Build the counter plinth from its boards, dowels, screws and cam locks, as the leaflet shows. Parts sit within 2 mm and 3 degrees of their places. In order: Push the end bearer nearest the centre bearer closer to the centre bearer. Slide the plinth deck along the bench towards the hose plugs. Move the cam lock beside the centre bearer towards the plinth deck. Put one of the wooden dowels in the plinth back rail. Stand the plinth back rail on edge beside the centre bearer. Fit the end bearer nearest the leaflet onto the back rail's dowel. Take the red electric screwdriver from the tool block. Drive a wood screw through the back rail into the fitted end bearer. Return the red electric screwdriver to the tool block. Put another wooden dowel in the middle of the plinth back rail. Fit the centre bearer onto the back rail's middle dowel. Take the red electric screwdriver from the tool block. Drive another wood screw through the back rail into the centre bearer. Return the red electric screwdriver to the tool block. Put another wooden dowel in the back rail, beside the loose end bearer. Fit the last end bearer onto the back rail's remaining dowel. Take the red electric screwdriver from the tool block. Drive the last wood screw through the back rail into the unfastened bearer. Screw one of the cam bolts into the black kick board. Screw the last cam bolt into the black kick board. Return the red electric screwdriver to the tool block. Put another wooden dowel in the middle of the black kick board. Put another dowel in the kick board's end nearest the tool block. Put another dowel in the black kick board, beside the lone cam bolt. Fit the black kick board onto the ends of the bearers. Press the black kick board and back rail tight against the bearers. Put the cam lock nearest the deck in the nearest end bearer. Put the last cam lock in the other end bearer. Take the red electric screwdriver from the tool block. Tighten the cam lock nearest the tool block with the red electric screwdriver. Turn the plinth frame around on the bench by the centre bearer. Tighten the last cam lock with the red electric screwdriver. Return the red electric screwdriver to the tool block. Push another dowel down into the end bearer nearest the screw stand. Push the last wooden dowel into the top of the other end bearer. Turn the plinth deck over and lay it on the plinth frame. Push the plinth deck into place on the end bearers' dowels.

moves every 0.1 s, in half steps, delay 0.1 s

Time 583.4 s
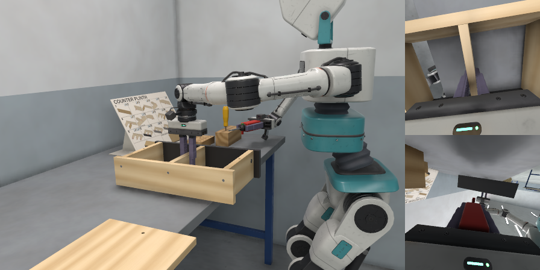C512 R544577628429500429571500429042e638518682 L486593528499600500414499551017e526520464

L503488500499530499500e500490500
L503486500500530500500e499492501
L501484501500530503500e499496501
L500486500500530503500e499494501
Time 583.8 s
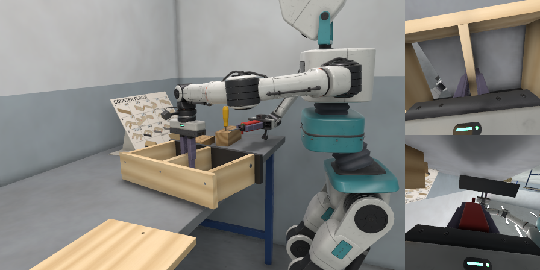C512 R544577628429500429571500429042e638518682 L486593528500600500428500569017e526520465

L503488500500530500500e499492501
L503486500500530500500e499492501
L501486501499530501500e501498499
L501488501499530501500e501498499
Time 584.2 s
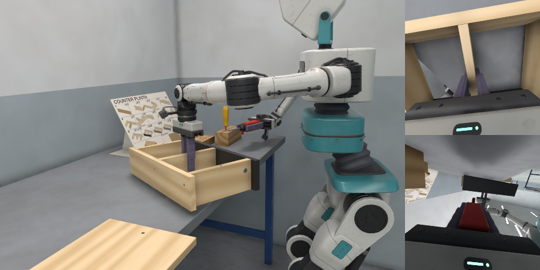C512 R544577628429500429571500429042e638518682 L486593528500600500447500585017e526520465

L503488500500532500500e499492501
L501486499500532500500e499492501
L500486500501530501500e500494497
L500486500501528501500e499498501
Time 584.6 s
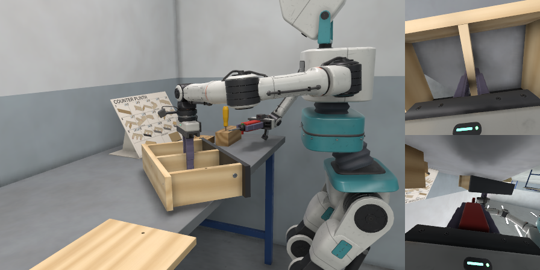C512 R544577628429500429571500429042e638518682 L486593528500600500471500596017e526520465

L503486500500530500500e499494501
L501486501499530501500e500490500
L501488501499530501500e500494500
L501486501500530500500e500494500
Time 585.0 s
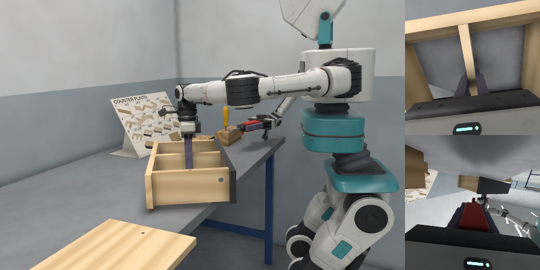C512 R544577628429500429571500429042e638518682 L486593528500600500499500600017e526519465

L503488500500530500500e500498500
L501486501500530503500e499494501
L500488500499530501500e500492500
L500486500500532500500e500496500
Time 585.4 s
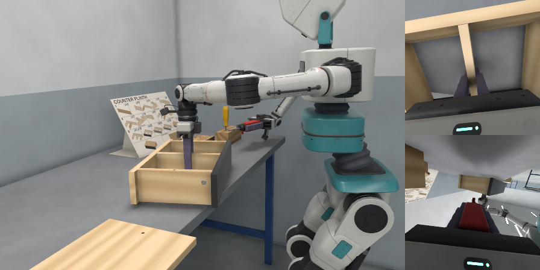C512 R544577628429500429571500429042e638518682 L486593528500600500521500598017e526519465

L503488500500530500500e500498500
R503498500 L503492500501526501500e500496497
L501496499500518500500e500500500
L500496500500510500500
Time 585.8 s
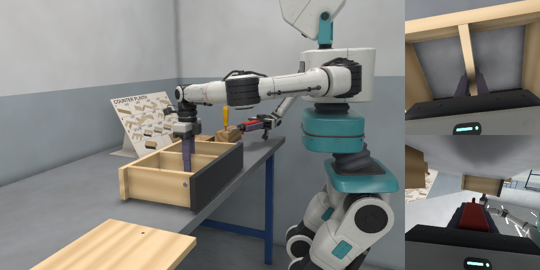C512 R544577628429500429571500429042e638518682 L486594528500600500543500590017e526520465

L501498501
L501500501
L501496501
L501492499
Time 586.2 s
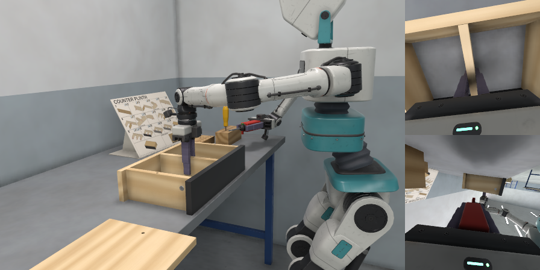C512 R544577628429500429571500429042e638518682 L486596528500600501545499589017e526521465

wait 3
R490458490
R477418480
R472402477
R473404479 L503492500499502501500
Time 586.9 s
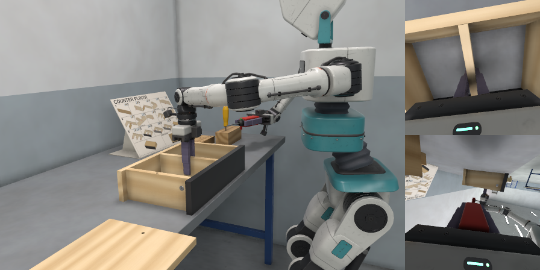C512 R541568626429500429571500429042e640513682 L486596528500600501545499589017e526521465

R473404479
R475404477
R475404477
R475404477e516486493
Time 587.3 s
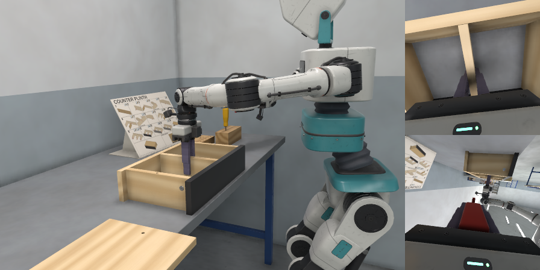C512 R535547621429500429571500429042e644505680 L486596528500600501545499589017e526521465

R473404479 Le499494501
R475404480
R476404479
R475404477
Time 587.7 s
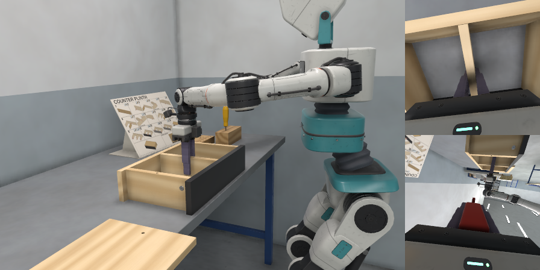C512 R529527616430500429571500430042e646502679 L486596528500600501545499589017e526521465

R475404477
R476410482
R484442490
hold
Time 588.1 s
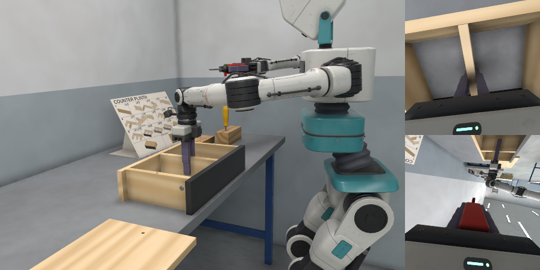C512 R522505611429500429571500429042e642503680 L486596528500600501545499589017e526521465

hold
R503496500
hold
hold
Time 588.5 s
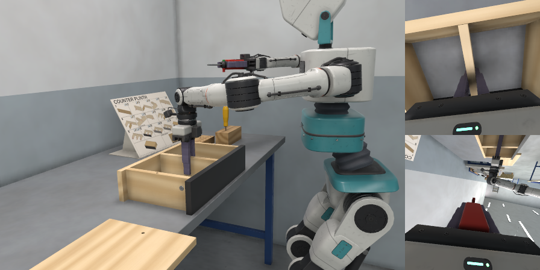C512 R522504611429499429571500429042e642503680 L486596528500600501545499589017e526521465

R500498503
R493502513500500503500
R482508524500498506500
R470518532499496504500
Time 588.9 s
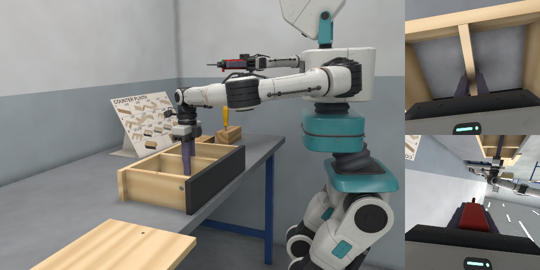C512 R520505612430498429571501430042e640507681 L486596528500600501545499589017e526521465

R460530539500498503500
R453544541e459584507
R452554537500504497500e456574498
R457552528501504496500
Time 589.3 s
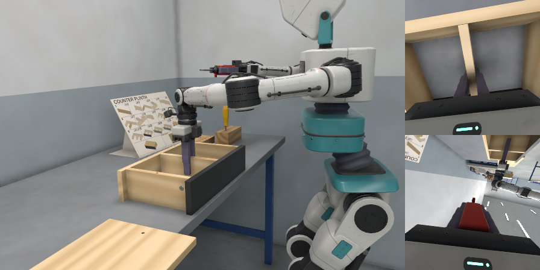C512 R512511620431497428572502431042e633521683 L486596528500600501546499589017e526521465

R469548523500504494500
R483528511501502496500e484526496
R494510503e492514497
Re500500500
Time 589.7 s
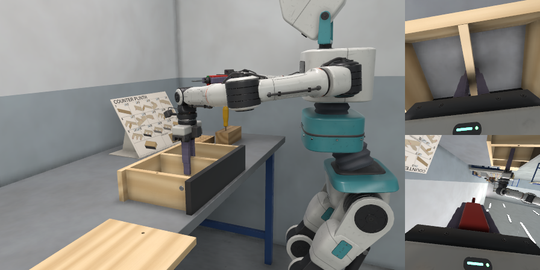C512 R504522625429500429571500429042e626532681 L486596528500600501546499589017e526521465

hold
hold
hold
R523534483500494500500
